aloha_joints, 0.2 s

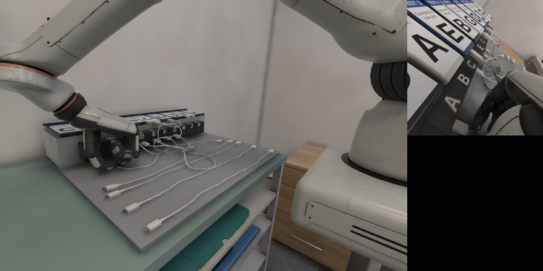R joints -37 56 68 -64 104 107, 613 255 11, -2 -10 -100, -2 -100 10, 0, tips 25 54 153, 27 74 155, 9 62 100, -14 58 89, -30 57 80. Torso joints 507. Base. Camera 122 486 254, 62 -74 -27, -76 -65 5
[-0.654, 0.984, 1.193, -1.122, 1.815, 1.861, 0.00, 0.025, 0.054, 0.153, 0.027, 0.074, 0.155, 0.009, 0.062, 0.100, -0.014, 0.058, 0.089, -0.030, 0.057, 0.080, 0.507, 0.000, 0.000, 0.000]

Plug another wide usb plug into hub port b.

[-0.653, 0.956, 1.212, -1.129, 1.828, 1.850, 0.00, 0.025, 0.056, 0.153, 0.027, 0.072, 0.155, 0.009, 0.062, 0.101, -0.014, 0.058, 0.088, -0.030, 0.057, 0.080, 0.507, 0.000, 0.000, 0.000]
